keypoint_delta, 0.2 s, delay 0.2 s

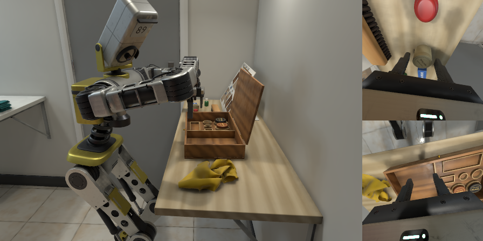R 36 348 1042, 0 100 0, 3 0 100, 52. L 82 449 1492, 5 97 25, -98 0 20, 63. Base. Camera 1311, 0 34 94, 100 1 0

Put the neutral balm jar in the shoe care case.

L500501500527500494472500506 B500500500
